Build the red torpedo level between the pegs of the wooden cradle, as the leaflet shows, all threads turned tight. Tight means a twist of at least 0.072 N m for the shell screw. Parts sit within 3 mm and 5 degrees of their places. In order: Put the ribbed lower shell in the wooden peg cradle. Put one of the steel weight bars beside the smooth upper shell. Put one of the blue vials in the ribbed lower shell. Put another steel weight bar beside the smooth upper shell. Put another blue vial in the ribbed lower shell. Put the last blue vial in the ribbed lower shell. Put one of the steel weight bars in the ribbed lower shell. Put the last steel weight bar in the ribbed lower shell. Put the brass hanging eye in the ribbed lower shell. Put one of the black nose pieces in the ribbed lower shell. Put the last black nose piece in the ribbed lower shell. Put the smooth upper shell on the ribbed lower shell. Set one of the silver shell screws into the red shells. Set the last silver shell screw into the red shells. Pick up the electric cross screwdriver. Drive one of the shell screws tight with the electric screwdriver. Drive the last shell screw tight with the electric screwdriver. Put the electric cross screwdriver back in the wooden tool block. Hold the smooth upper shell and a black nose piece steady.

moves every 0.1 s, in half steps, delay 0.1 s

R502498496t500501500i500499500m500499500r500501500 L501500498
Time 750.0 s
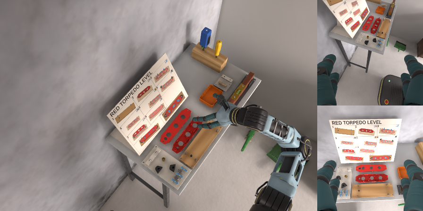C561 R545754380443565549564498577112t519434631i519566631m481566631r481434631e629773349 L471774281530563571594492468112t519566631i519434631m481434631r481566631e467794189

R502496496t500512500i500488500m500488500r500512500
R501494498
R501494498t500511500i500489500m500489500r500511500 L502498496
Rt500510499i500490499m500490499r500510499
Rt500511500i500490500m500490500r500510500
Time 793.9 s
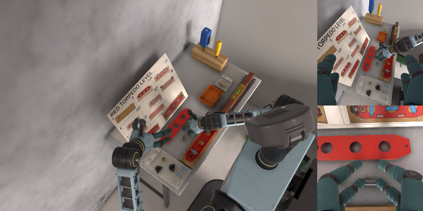C561 R533843406459586531561501579026t519479631i519521631m481518630r481483630e632796397 L491755361532563570593491465112t519566631i519434631m481434631r481566631e484774270

Rm500499500r500501499
hold
R502498501500500500500m500500501r500500501
Rr500499500
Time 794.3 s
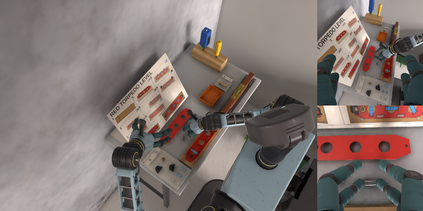C561 R533843406459585532561500579027t519479631i519522631m481518630r481482629e632796397 L491755361532563570593491465112t519566631i519434631m481434631r481566631e484774270

Rm500501500r500499501
Rm500501500r500499501
R501500498m500502501r500498501
Rm500502501r500498501
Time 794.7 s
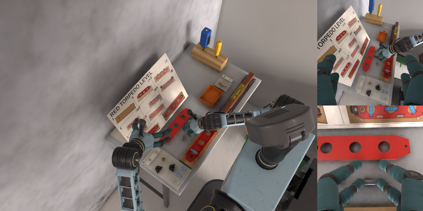C561 R533843406459586532561500579027t519479631i519522631m481519630r481481630e632796397 L491755361532563570593491465112t519566631i519434631m481434631r481566631e484774270

R501496498m500502501
R503490499
R500478494r500499500e496496509
R499462485
R492452460499498497500
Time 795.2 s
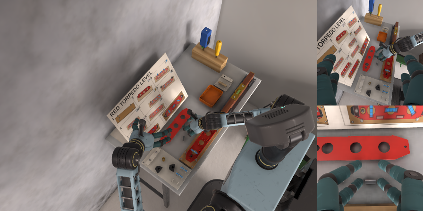C561 R533842405459586531561500579027t519479631i519522631m481521631r481479631e632796397 L491755361532563570593491465112t519566631i519434631m481434631r481566631e484774270

R484450425
R477458392497498497500
R472468373e440534440
R469478364499500497500e434532433
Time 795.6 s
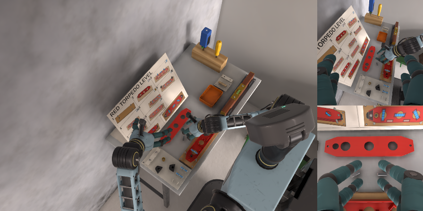C561 R531834395460586531561500579027t519479631i519522631m481521631r481479631e627798394 L492755361532563570593491465112t519566631i519434631m481434631r481566631e484774269

R470488362499500497500e433526429
R471496360e435522425
R472502362497498497500e439516425
R475508377e448510430
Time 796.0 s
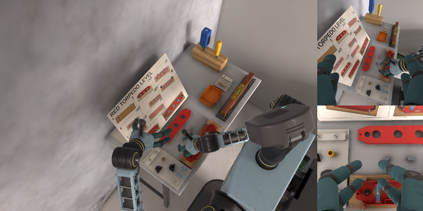C561 R526832373461587530561500579027t519479631i519522631m481521631r481479631e617803382 L491755361532563570593491465112t519566631i519434631m481434631r481566631e484774269

R480516402e460504444
R487516433498498499500
hold
R501504487
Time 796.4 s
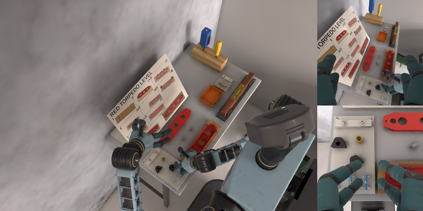C561 R522834355462588530560499580027t519479631i519522631m481521631r481479631e609805372 L491755361532563570593491465112t519566631i519434631m481434631r481566631e484774269

hold
R502502501498500499500
R502500501
hold
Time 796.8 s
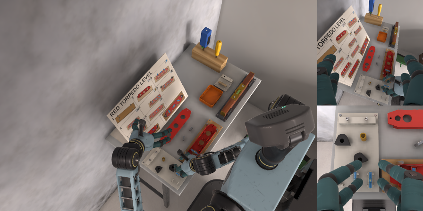C561 R522835353462588529560500580027t519479631i519522631m481521631r481479631e609805371 L491755361532563570593491465112t519566631i519434631m481434631r481566631e484774269

R502502501t500504500i500495500m500496500r500504500
R504512501t500503500i500495499m500494499r500505499
R504524501t500504500i500496500m500496500r500504500
R504530501498502499500t500503499i500496499m500495499r500504499
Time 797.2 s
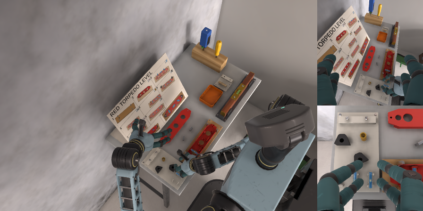C561 R522835353463588528560500580021t519481631i519519631m481519631r481481631e609805371 L491755361532563570593491465112t519566631i519434631m481434631r481566631e484774269

R504530501t500501500i500501500m500499500r500499500
R503524499i500500501m500501500r500500501
R503520499i500501501
hold
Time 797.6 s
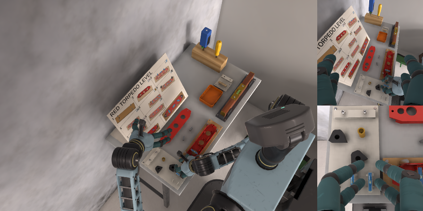C561 R522840353463589528561500579018t519483631i519517631m481516631r481483631e610805371 L491755361532563570593491465112t519566631i519434631m481434631r481566631e484774269

hold
hold
hold
Rt500505500i500494499m500495500r500506499
R502500501501500503500
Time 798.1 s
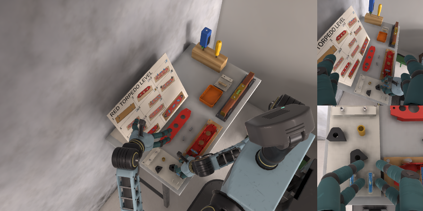C561 R522842353463589528561500579018t519483631i519517631m481517631r481483632e610805371 L491755361532563570593491465112t519566631i519434631m481434631r481566631e484774269

Rt500505500i500494500r500506500
Rt500505500i500495500m500495500r500505500
Rt500505500i500496500m500495500r500505500
Rt500505500i500495500m500499500r500501500
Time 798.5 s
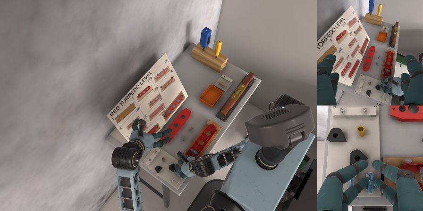C561 R522842353462588529561500579005t519489631i519511631m481512631r481489631e610805371 L491755361532563570593491465112t519566631i519434631m481434631r481566631e484774269

Rt500505500i500495500m500501500
Rt500504500i500495500r500500499
Rt500502499i500497498m500494498r500506498
R504498501t500502498i500496497m500492497r500507497
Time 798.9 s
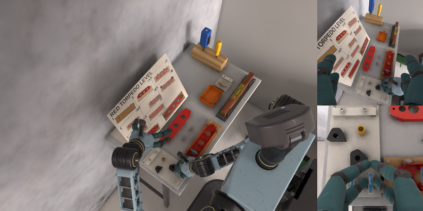C561 R522842353462588529561500579000t519494632i519507632m481513632r481489631e610805371 L491755361532563570593491465112t519566631i519434631m481434631r481566631e484774269

R504488501r500507498
R506478502500498500500i500497498
R508470507498490499500m500494498
R514466518497480497500i500497499e508498533
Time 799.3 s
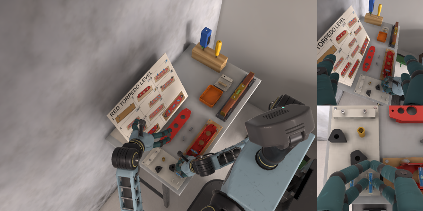C561 R522840353462588528560500580000t519494630i519507630m481512631r481490631e610805371 L491755361532563570593491465112t519566631i519434631m481434631r481566631e484774269

R528466543498470495500e528496560
R547468568498462495500e547488583
R564474589497458492500e570478600
R574480602497456492500e586462611
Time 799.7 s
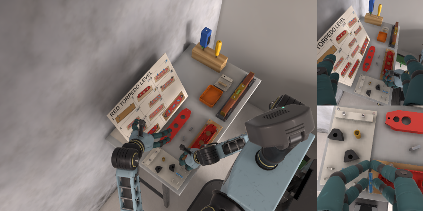C561 R527834360460590520545500589000t519494630i519507630m481512631r481490631e614804379 L491755361532563571593491465112t519566631i519434631m481434631r481566631e484774269

R580488608498456493500e595446614
R581494611498456493500e599426616
R581500611499456491500e598408613
R578506608499456491500e589392603
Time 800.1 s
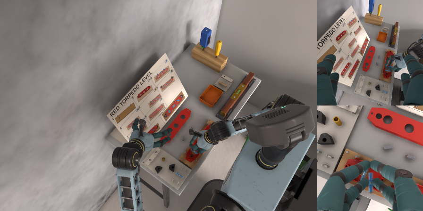C561 R540833378461592508521500598000t519494630i519507630m481512631r481490631e630796398 L491755361532563570593491465112t519566631i519434631m481434631r481566631e484774269

R570514596501456492500e573390588
R561520582501458492500
R542522557500464494500
R527522536500472494500
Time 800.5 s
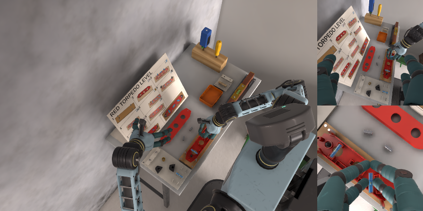C561 R551835394464593499496500600000t519494630i519507630m481512631r481490631e643778414 L492755361532563570593491465112t519566631i519434631m481434631r481566631e484774269

R515516517
hold
hold
hold
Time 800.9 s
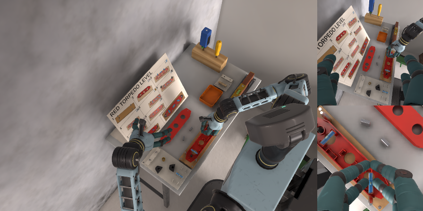C561 R553838397467594495486500599000t519494630i519507630m481512631r481490631e645773417 L492755361532563570593491465112t519566631i519434631m481434631r481566631e484774269

hold
R498508495
R497516492
R497516492500498504500
R498508495499498508500
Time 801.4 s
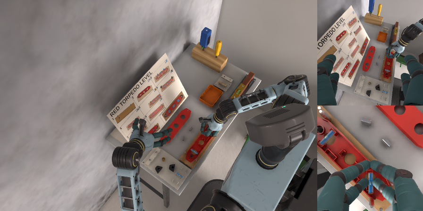C561 R553840397467594495486500599000t519494630i519507630m481512631r481490631e645774417 L492755361532563570593491465112t519566631i519434631m481434631r481566631e484774269

R501502496498500512500
R503500499499500514500
R504502500498500516500
R506502500498500516500
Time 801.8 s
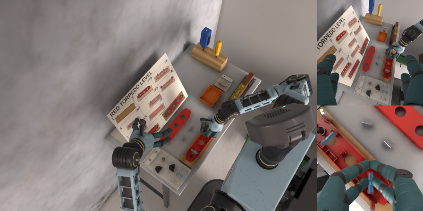C561 R553840396460592494486500599000t519494630i519507630m481512631r481490631e647772417 L492755361532563570593491465112t519566631i519434631m481434631r481566631e484774269

R507502498499500513500
hold
hold
hold
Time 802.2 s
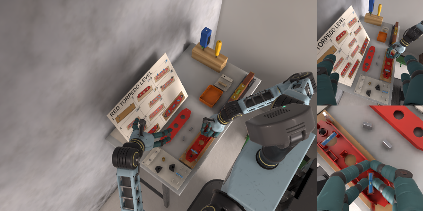C561 R553841396454589494486500599000t519494630i519507630m481512631r481490631e650769417 L492755361532563570593491465112t519566631i519434631m481434631r481566631e484774269

hold
R500498500t500501500i500498499m500495498r500505498
Rt500496500i500503500m500499499r500500499
R501494498t500491501i500508501m500504500r500495500
R501488498t500490501i500510501m500505500r500493500
R498478495500506500500m500505500r500493500
R492470486499512502500i500504500m500503500r500496500
